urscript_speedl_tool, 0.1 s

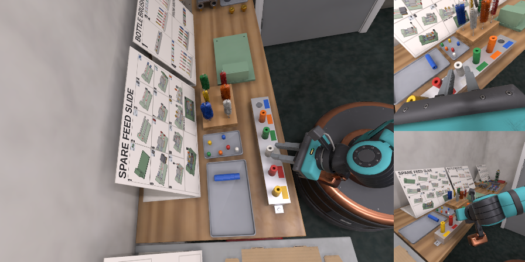R 119 647 232, -72 57 39, 47 -1 88, 25. Camera 731, -16 89 44, 98 18 0

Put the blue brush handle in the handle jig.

speedl(in_tool([0.030, -0.018, -0.038, 0.02, -0.04, 0.35]), a=5)
rq_move(197)
